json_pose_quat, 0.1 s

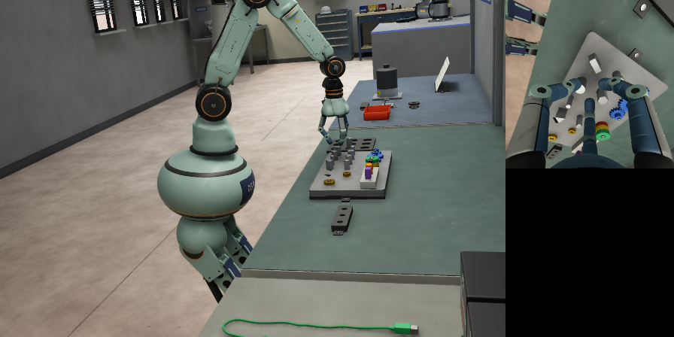R 360 121 72, 0 -1 -100, 100 1 0, 32, tips 0 -24 146, 21 12 146, -21 12 147. Base. Camera 627 -1763 572, -28 92 -29, 96 26 -11
{"arm": {"position": [0.360, 0.121, 0.072], "rotation": [0.001, 0.703, 0.711, -0.004], "gripper": 0.032, "thumb": [0.000, -0.024, 0.146], "index": [0.021, 0.012, 0.146], "middle": [-0.021, 0.012, 0.147]}, "base": [0.000, 0.000, 0.000]}

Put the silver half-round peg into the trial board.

{"arm": {"position": [0.361, 0.138, 0.072], "rotation": [-0.001, 0.641, 0.767, -0.005], "index": [0.021, 0.011, 0.146]}}
